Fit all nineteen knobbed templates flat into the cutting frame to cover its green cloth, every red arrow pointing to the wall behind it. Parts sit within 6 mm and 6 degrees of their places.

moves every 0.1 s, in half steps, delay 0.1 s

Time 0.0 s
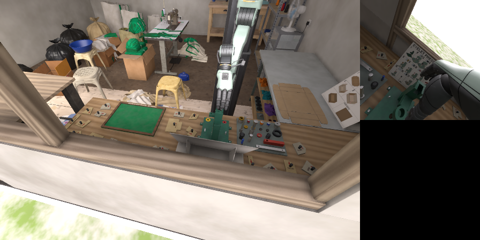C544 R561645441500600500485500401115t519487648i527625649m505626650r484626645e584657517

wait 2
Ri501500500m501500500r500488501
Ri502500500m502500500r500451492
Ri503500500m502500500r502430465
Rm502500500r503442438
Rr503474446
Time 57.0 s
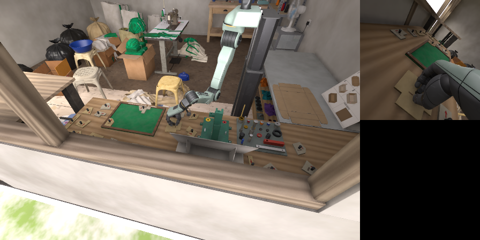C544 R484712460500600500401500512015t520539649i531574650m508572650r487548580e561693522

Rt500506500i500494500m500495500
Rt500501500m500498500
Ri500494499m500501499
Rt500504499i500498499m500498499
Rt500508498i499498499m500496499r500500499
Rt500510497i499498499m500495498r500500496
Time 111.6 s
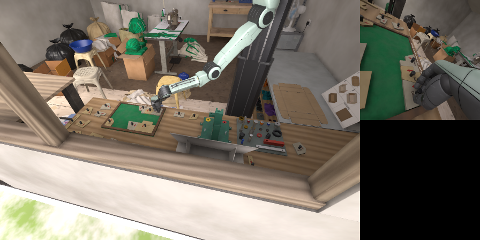C544 R450710497500600500440500580012t519539648i531570650m508571650r487551570e550634505

R519454483500488500500r500499506
R532458471500480500500r500499504
R542458459500474500500
R549458454500470498500r500500502
R557454448500466498500
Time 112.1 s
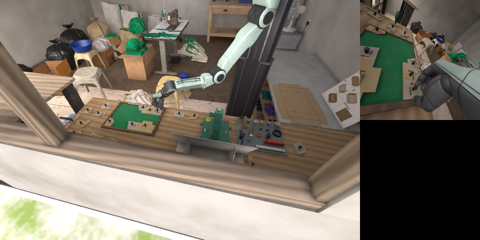C544 R457699491499600500429499570025t519534648i531578650m508578650r487548579e561643507

R564448441500460498500
R569442434500456498500
R574440428498454498500
R577440425498452498500
R578440421500450498500
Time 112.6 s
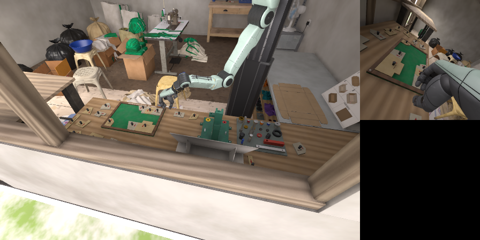C544 R475684474499600500407499538025t519534648i531578650m508578650r487548580e576652507

R578440419500450498500
R578444419498452498500
R581448417498454498500
R583448416498456498500
R583452416500458498500
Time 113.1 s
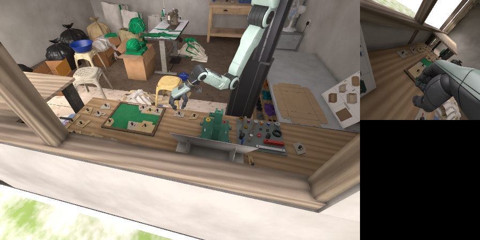C544 R497668452499600500400499493025t519534648i531578650m508578650r487548580e585654505

R583456414500460498500
R583458414498460498500
R585460414498462498500
R587464415498464498500
R584468418500466498500
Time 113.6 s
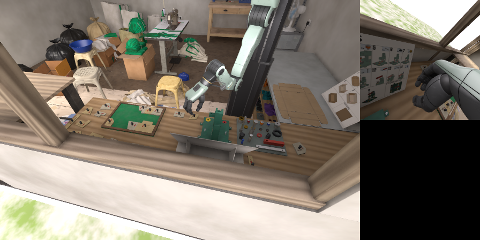C544 R520656429499600500410499456025t519534648i531578650m508578650r487548580e589653497

R586476422500468498500
R590492431498472498500
R594508442498476498500
R603524452498476498500
R612534458498476498500
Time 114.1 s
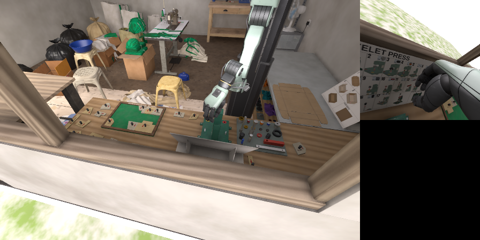C544 R545652410499600500426500433025t519534648i531578650m508578650r487548580e595652489

R615540462500476498500
R612542466500476500500
R612544468498476498500
R614544468498476498500
R612542468500476502500
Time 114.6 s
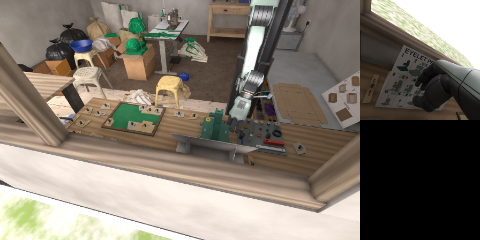C544 R576662399499600500443500418025t519534648i531578650m508578650r487548580e607656494

R606544467501476506500
R593546460502478509500
R578548454502482509500
R561550448502484509500
R544552449502486509500
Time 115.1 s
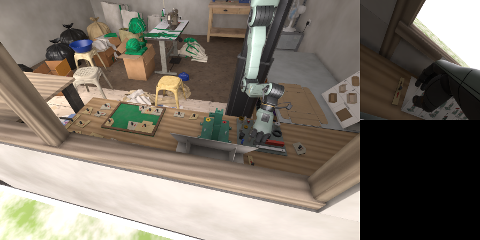C544 R603675389492600502461499408025t519534648i531578650m508578650r487548580e616656494

R519554453502490509500
R498558457501492506500
R485566469501486504500
R479568482501482504500
R481558490502482502500
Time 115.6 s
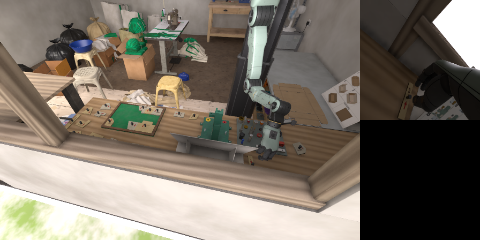C544 R607691377485599505473500404025t519534648i531578650m508578650r487548580e618654488

R487542493500486500500
R493520497
hold
hold
R498500500500500500500
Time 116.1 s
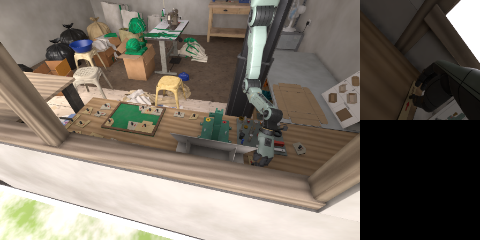C544 R605701375483598504483501402025t519534648i531578650m508578650r487548580e617654489

R498500500
R498504500t500501500i500499500m501498500
R491528502500500502500i499500500m500499500
R485548503501500504500t501505499i499498500m500498499r500500498
R485550503t500502500i500498500m500499500r499500500
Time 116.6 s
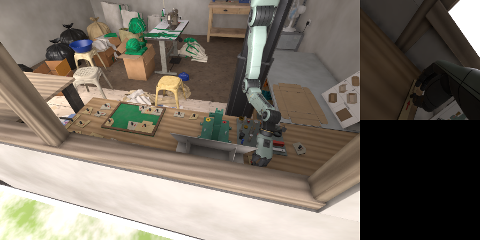C544 R603705376482598504483501402023t519535648i530578650m508577650r487548580e616654489

R489540502t500501500i500499500m500499500r500500499
R496524501t500503499i500499499m500497499r500500497
Rt500498500i500501500m501500500r500500501
Rt500501500i500499500m500499500r500500501
Rt500503500i500498500m500499500r500501497
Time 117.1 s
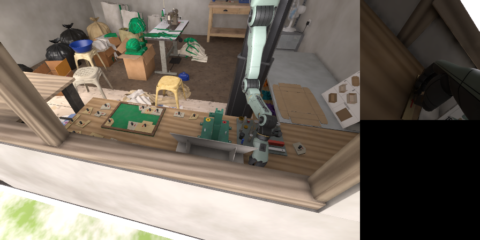C544 R602712376481598505483501402019t520538648i530576649m508575649r486548578e616654490

Rr500500496
Rr500500496
Rt500502500i500499500m500498500r500500497
Rt500502500i500499500r500500497
Ri500499500r500501497
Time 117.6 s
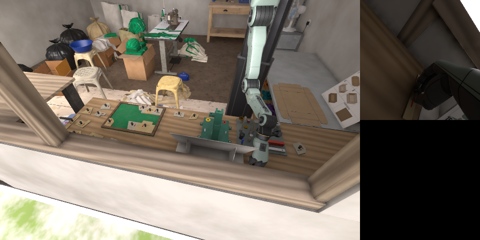C544 R602712376481598504483501402013t520541648i530574649m508573649r487549573e616655490

Rt500502499i500498500m500498499r500501497
hold
Rt500502500m500499500r500501498
hold
R500498500
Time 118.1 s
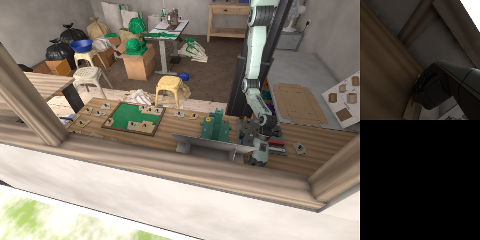C544 R602712376481598504483501402010t520543647i530572649m508571649r486550569e616655490

Rt500502500i500498500m500498500
Rt500502499
Rt500503499m500497499
Ri500498500
hold
hold
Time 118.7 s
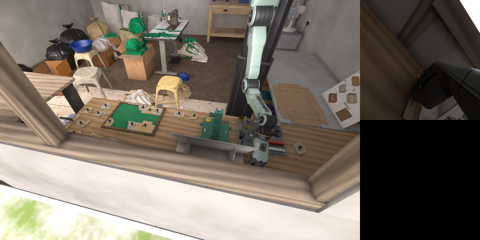C544 R602712376481598504483501402008t520543648i530571650m508570649r486551569e616655490

Rm500499500
Rt500501500i500500499
Rt500499500i500501500m500501500
hold
Rt500499500i500502501m500501500
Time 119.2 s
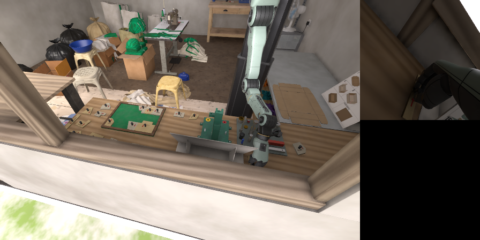C544 R602712376481598504483501402009t520542648i531571649m508571649r486551569e616655490

Rt500499500i500502500m500502500
Rt500497500i500503500m500503500
Ri500503500m500503500r500500501
Rt500497500m500503500r500499505
Rt500497500i500502500r500498507
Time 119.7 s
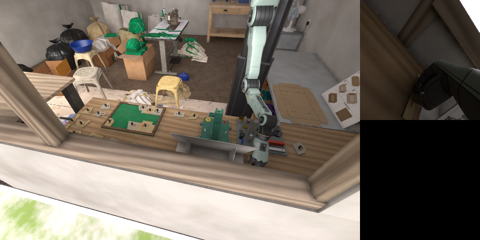C544 R602712376481598504483501402016t520539648i531575650m508574649r486551569e616655490

Rt500500501i500498500m500499501r500498509
Rt500503501i500495500m500496501
Rm500495500
Rt500505500i500495500m500494500
Rt500505500i500495500m500494500
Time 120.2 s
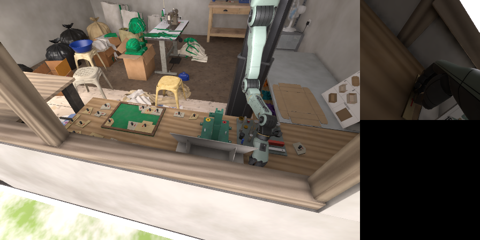C544 R602712376481598504483501402013t520540649i531572650m508572650r487548579e616655490

Rt500505500i500495500m500495500
Rt500502499i500499499m500498499
Rt500506498i499498499m499498498r500500498
Rt500507497m499497498r500500496
Rt500508498i499497499m500496498
